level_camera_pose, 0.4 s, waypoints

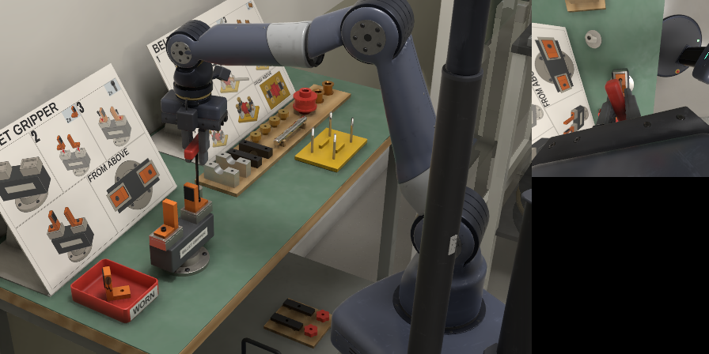R -123 828 1399, 1 100 1, 95 0 -30, 17. Base. Camera 1934, 0 53 85, 100 -1 0
R469707600501600501595500470017 B500500500

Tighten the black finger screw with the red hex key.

R469707600501600500533500406000
